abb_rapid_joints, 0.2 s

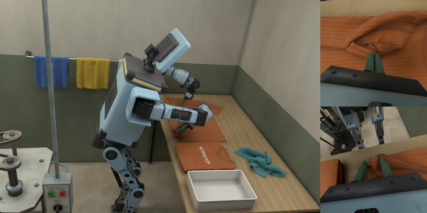R joints 98 -1 -109 67 -52 88 -119, 343 42 858, -71 -1 -71, -1 100 0, 37. L joints 97 54 -98 69 96 -93 -4, 457 457 845, -42 0 -91, 28 95 -13, 4. Torso joints 458. Base. Camera -177 -1659 1981, 18 86 -47, 98 -15 11
T_ROB_R: MoveAbsJ [98.4,-1.5,-108.7,66.7,-52.2,88.2,-118.8], vmax, fine, tool0;
T_ROB_R: g_MoveTo 36.6;
T_ROB_L: MoveAbsJ [96.6,54.2,-97.7,68.9,95.7,-93.5,-3.9], vmax, fine, tool0;
T_ROB_L: g_MoveTo 3.6;
Set_torso [458.1];
Set_base [0.0,0.0,0.0];

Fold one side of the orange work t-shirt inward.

T_ROB_R: MoveAbsJ [98.4,-1.6,-108.7,66.5,-52.2,88.2,-118.9], vmax, fine, tool0;
T_ROB_R: g_MoveTo 41.5;
T_ROB_L: MoveAbsJ [96.6,54.2,-97.7,68.9,95.6,-93.5,-3.9], vmax, fine, tool0;
T_ROB_L: g_MoveTo 3.0;
Set_base [0.1,0.0,0.0];
